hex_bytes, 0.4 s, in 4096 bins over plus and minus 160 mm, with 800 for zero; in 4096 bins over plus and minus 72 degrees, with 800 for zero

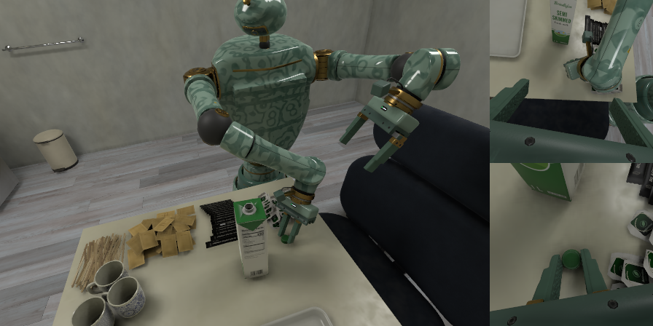R 79 614 481, -34 88 -33, -67 1 74, 26. L 239 329 488, -55 83 -7, -13 0 99, 110. Camera 633, -4 57 82, 100 8 0

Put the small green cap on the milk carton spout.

7EB8087FE8097F88029DA800800800800800800000
